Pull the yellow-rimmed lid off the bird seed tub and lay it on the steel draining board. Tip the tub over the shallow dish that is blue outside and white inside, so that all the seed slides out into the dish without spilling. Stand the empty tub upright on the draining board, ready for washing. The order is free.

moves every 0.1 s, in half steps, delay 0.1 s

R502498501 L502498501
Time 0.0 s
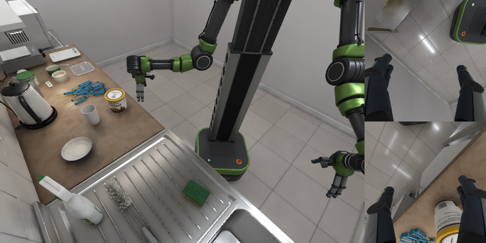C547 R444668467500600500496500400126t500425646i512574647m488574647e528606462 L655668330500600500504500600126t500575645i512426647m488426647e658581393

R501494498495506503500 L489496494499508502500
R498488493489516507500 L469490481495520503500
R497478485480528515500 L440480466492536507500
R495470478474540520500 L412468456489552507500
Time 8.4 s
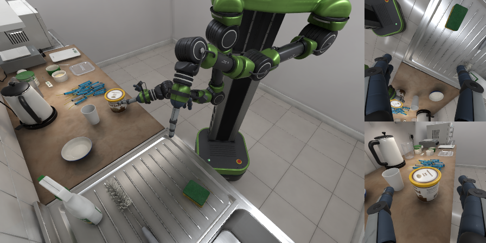C547 R430655440412527540541500591126t500425646i512574647m488574647e558674468 L501614358500600500462500407126t500575645i512426647m488426647e579590414

R503554502e498556499 L503552502e500552500
R502550501e497556498 L503550502e500550500
R502544501e494556498 L503544502e500544500
R502536501e492552497 L503536502e498538499
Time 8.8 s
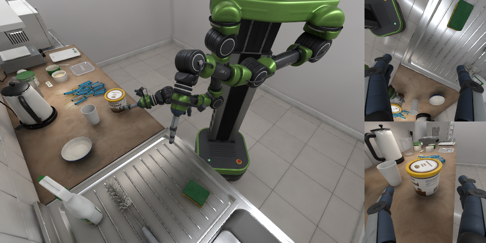C547 R430664440413527540542500591126t500425646i512574647m488574647e558683468 L501623358500600500462500407126t500575645i512426647m488426647e579599414

R502528501e494540498 L503526502
Re497524498 L503516502
R502508504 L505508504
R502502504
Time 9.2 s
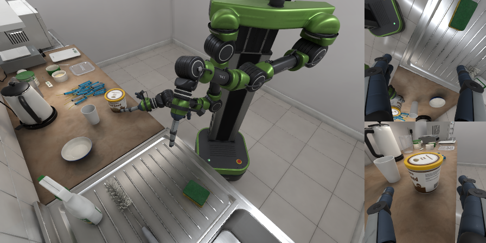C547 R430667440412527540541500591126t500425646i512574647m488574647e557688468 L501626358500600500462500407126t500575645i512426647m488426647e578602414

hold
hold
hold
R458516521
R417530541
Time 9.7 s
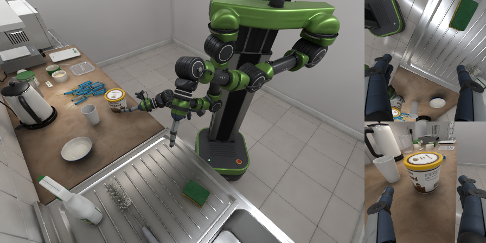C547 R430668440412527540541500591126t500425646i512574647m488574647e557688468 L501627358500600500462500407126t500575645i512426647m488426647e578603414

R391536554
R395534552
R414526544
R434518535
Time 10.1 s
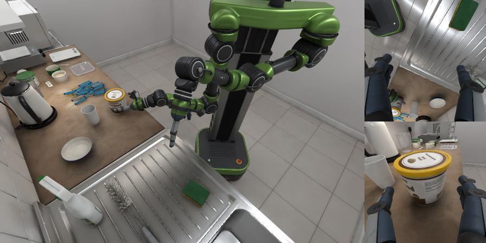C547 R413673448413527540542499591126t500425646i512574647m488574647e546688464 L501627358500600500462500407126t500575645i512426647m488426647e578603414

R461510523
hold
hold
hold
